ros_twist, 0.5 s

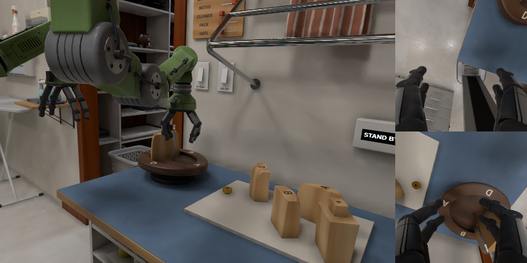R 541 -150 180, 0 1 -100, -15 99 1, 68, tips 18 -42 147, 18 42 147, -18 42 147, -18 -42 147. L 349 170 250, 0 0 -100, 0 -100 0, 126, tips 18 74 147, 18 -74 147, -18 -74 147, -18 74 147. Base. Camera -302 -555 403, 90 37 -21, 39 -92 4

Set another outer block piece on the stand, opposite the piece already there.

right_twist: {linear: {x: -0.059, y: -0.195, z: -0.090}, angular: {x: -0.01, y: 0.00, z: 0.48}}
right_gripper: {position: 0.069}
right_thumb: {thumb_x: 0.000, thumb_y: 0.000, thumb_z: 0.000}
right_index: {index_x: 0.000, index_y: 0.000, index_z: 0.000}
right_middle: {middle_x: 0.000, middle_y: 0.000, middle_z: 0.000}
right_ring: {ring_x: 0.000, ring_y: 0.000, ring_z: 0.000}
left_twist: {linear: {x: 0.000, y: 0.000, z: 0.000}, angular: {x: 0.00, y: 0.00, z: 0.00}}
left_gripper: {position: 0.126}
left_thumb: {thumb_x: 0.000, thumb_y: 0.000, thumb_z: 0.000}
left_index: {index_x: 0.000, index_y: 0.000, index_z: 0.000}
left_middle: {middle_x: 0.000, middle_y: 0.000, middle_z: 0.000}
left_ring: {ring_x: 0.000, ring_y: 0.000, ring_z: 0.000}
cmd_vel: {linear: {x: 0.000, y: 0.000}, angular: {z: 0.000}}
